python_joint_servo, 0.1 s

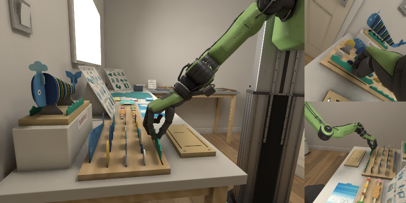R joints 2 41 84 -72 70, 443 -545 61, 0 -12 -99, 38 -92 11, 0, tips 15 41 123, 21 55 125, 4 54 124, -10 40 66. Torso joints 790. Base. Camera 904 -457 250, -96 -22 -18, -23 97 3
arm.servo_j([0.036, 0.719, 1.468, -1.264, 1.230])
arm.gripper.move(0.000)
arm.move_thumb(0.015, 0.041, 0.123)
arm.move_index(0.021, 0.055, 0.125)
arm.move_middle(0.004, 0.054, 0.124)
arm.move_ring(-0.010, 0.040, 0.066)
torso.move(0.790)
base.move(0.000, 0.000, 0.000)

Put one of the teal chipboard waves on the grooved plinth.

arm.servo_j([0.008, 0.731, 1.501, -1.272, 1.248])
arm.move_thumb(0.016, 0.052, 0.120)
arm.move_index(0.021, 0.050, 0.123)
arm.move_middle(0.005, 0.050, 0.122)
arm.move_ring(-0.010, 0.040, 0.067)
